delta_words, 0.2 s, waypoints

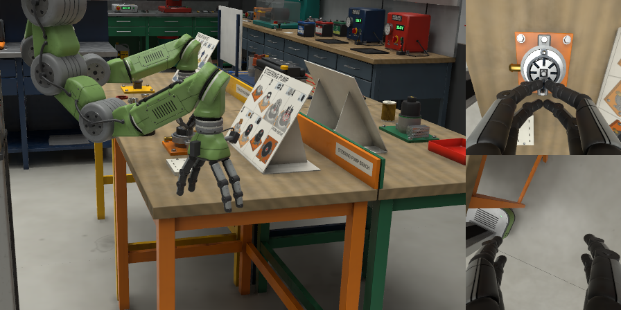R -41 484 1333, 1 100 0, 74 -1 -67, 126, tips 18 -74 147, 18 74 147, -18 74 147, -18 -74 147. L -139 495 2058, 1 100 0, 96 -1 29, 1, tips 18 9 147, 18 -8 147, -18 -8 147, -18 7 147. Base. Camera 589, 1 28 96, 100 -2 0

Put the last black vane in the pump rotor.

R right 0 tipaway 0 L right 2 up 16 away 19 tipaway 0 open 6t500505500i500496500m500496500r500504500 B499500500
